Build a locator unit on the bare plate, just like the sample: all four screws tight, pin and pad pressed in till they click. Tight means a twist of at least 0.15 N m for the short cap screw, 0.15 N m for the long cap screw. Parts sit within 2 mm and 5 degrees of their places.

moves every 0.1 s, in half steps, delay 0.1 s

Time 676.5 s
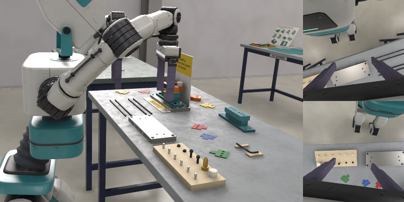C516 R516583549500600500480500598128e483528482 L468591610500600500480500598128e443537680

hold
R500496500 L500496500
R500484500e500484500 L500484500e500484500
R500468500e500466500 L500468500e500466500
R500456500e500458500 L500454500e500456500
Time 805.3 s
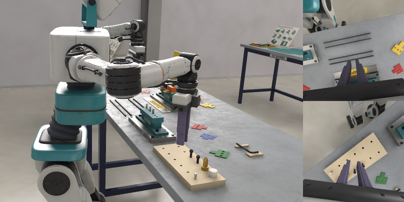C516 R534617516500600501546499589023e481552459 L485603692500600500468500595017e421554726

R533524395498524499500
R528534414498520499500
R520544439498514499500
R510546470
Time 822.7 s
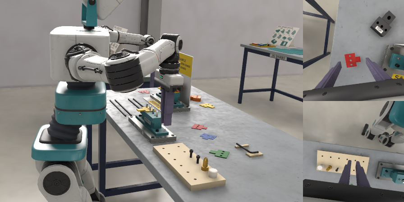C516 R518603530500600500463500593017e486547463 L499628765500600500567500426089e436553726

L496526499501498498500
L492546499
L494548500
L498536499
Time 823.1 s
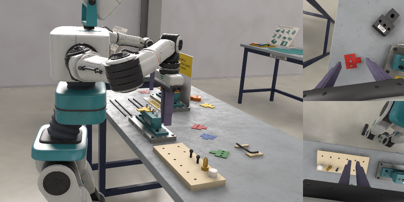C516 R518603530500600500463500593017e486547463 L498635765500600500568500427089e435554726

L500518500500500500500
L500506500
hold
L500504500500500500460
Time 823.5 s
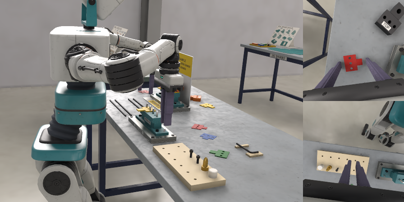C516 R518603530500600500463500593017e486547463 L498638765500600500568500427089e436555726

L500504500500500500460
L500504500500500500460
hold
L502504501500500500460
L503504499500500500490
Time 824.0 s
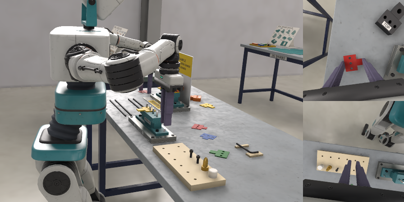C516 R518603530500600500463500593017e486547463 L498638765500600500568500427063e435555726

L503504499500500500490
L500504500500500500490
hold
hold
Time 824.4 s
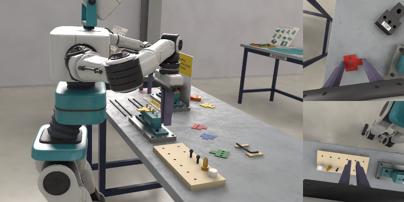C516 R518603530500600500463500593017e486547463 L498638765500600500568500427063e436555726

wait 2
L500476489500504500500
L502448473500508500500
L502444436500516500500
L503456400499526502500
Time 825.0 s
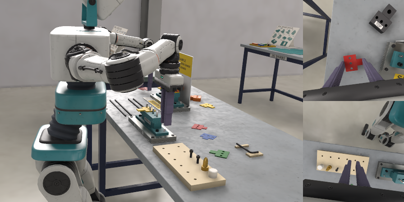C516 R518603530500600500463500593017e486547463 L498630758501600501563500422063e430554726

L504468383497534501500
L504474377497540501500
L502478376497542501500
L502478376497546501500
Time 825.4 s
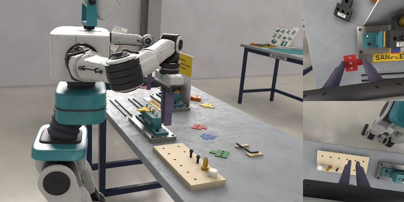C516 R518603530500600500463500593017e486547463 L499623731501600501538501407063e423555726

L503480374497550501500
L503480374497552501500
L505480375497552501500
Re499500502 L505480375497554501500e546478499
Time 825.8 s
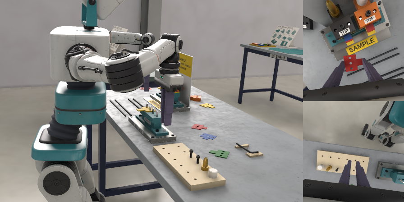C516 R518603530500600500463500593017e486547463 L499619704501600501499501400063e427554726

L505478375497556501500e557470497
L504476377497554501500e568464492
L503480374499554502500e580466489
L503480374499554502500e592462479
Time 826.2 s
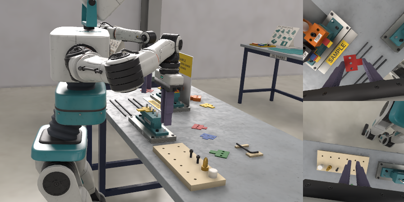C516 R518603530500600500463500593017e486547463 L500614676501600501459501409063e442546724

L503478374497554501500e597458468
L505478375497552501500e601456456
L505478375497548501500e604458444
L505478373497544501500e605464432
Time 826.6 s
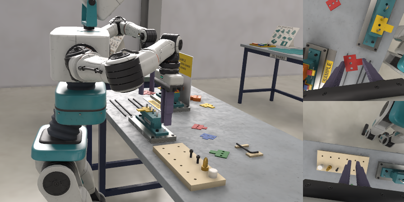C516 R518603530500600500463500593017e486546463 L500609649500600501427501432063e465537714

L503480374497540501500e598466421
L503482379497538501500e589468413
L505490390498530499500e575476416
L504502405498522499500e560488425
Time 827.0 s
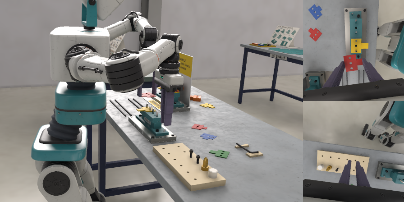C516 R518603530500600500463500593017e486546463 L501606623500600501411501455063e485530695

L502518436497516501500
L501528466497508501500
L501522487
L501508496498502499500
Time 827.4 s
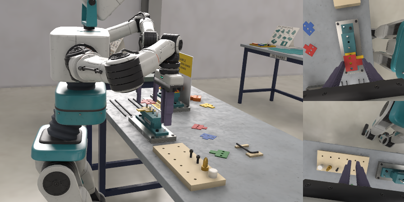C516 R518603530500600500463500593017e486547463 L501610614500600500408500461063e491531687

hold
hold
L498504499
L497510501
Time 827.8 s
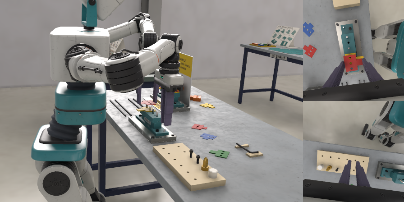C516 R518603530500600500463500593017e486547463 L501610614500600500407500462063e491531687

L500516500
L500516500
L500508500
L500502500
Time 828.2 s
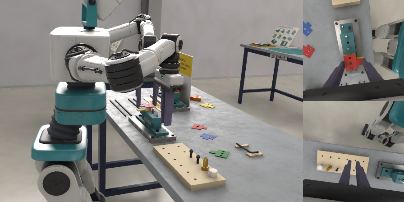C516 R518603530500600500463500593017e486547463 L501613614500600500407500462063e492533687

hold
hold
L500512500
L500524500
L500518500
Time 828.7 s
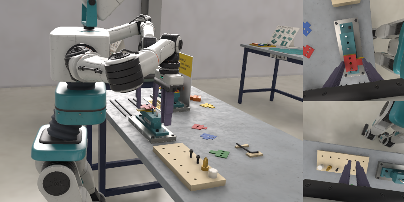C516 R518603530500600500463500593017e486547463 L501616614500600500407500462063e493534687

L500506500498498499500
hold
L500502500500500500500
R503502503500502500540 L500502500500500500512
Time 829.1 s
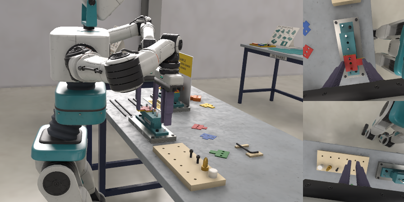C516 R518603530500600500463500593017e486547463 L501617614500600500408500462063e493535687

R519506523500506500540
R535512546500512500540
R552520568500522500540
R564524582500532500530 L500496500
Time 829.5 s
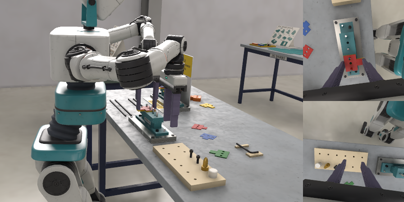C516 R525606540500600500473500596057e497545471 L501617614500600499408500461075e493535687

R568524588500538500500 L499470502
R568526589501542498500 L498444510
R568526589501546498500 L490446548502500501500
R570524590501548498500 L482460590e432488578
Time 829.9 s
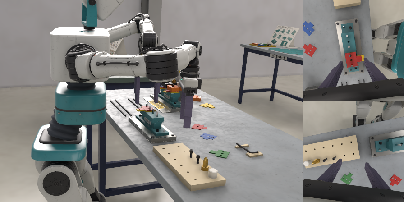C516 R540612559499600499504501600083e513545490 L500608618500600500408500462075e488531692

R571524593501546496500 L477478611e412504596
R570526590501544496500 L475490617e401522596
R568528588501542498500 L475496617e392532588
R565528584503538499500 L475498617
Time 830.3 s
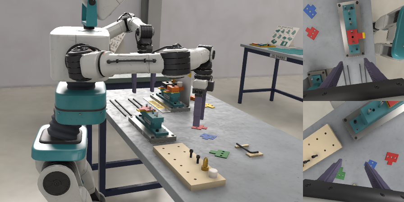C516 R556618579499600499538501593083e522547513 L495604644501600499408500461075e466535714

R557530572503530497500 L475498617
R546534557501522496500 L475498617
R529538535501514496500 L475496617
R515536517501508498500 L476496613
